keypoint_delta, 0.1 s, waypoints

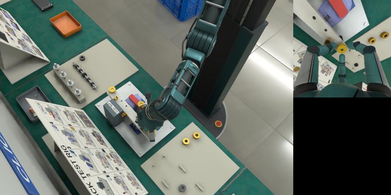R 50 955 405, 10 99 -5, 89 -11 -44, 34, tips 0 -26 152, 22 13 153, -22 13 152. Base. Camera 1051, 3 86 50, 100 -3 0

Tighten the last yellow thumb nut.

R500503492502499481501500552t500500500i500500500m500500500 B500500500
